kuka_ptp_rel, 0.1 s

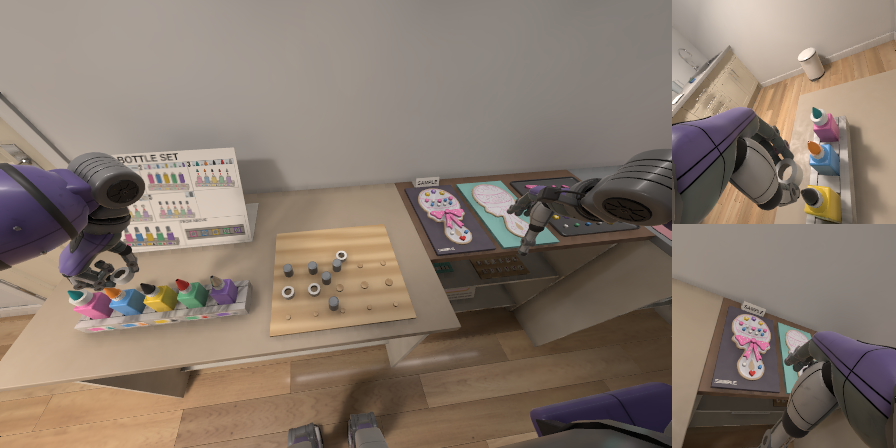R joints 110 104 -111 127 50 -64 62, 332 -450 1062, 0 0 -100, 88 -48 0, 96, tips 15 -12 123, 21 106 124, 4 106 125, -13 107 122. L joints 82 60 -87 97 68 -115 157, 380 394 1014, -1 -1 -100, 52 -86 1, 27, tips 15 -25 124, 24 -67 125, 6 -67 125, -10 -42 56. Torso joints 537. Base. Camera 84 -12 1429, 65 -10 -75, -15 -99 0

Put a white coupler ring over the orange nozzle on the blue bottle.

R: PTP_REL {A1 0.02, A2 0.03, A3 0.05, A4 0.00, A5 0.04, A6 0.00, A7 -0.04}
L: PTP_REL {A1 -0.63, A2 -0.15, A3 0.39, A4 -5.24, A5 0.80, A6 0.85, A7 0.14}
L: GRIP(11.6)
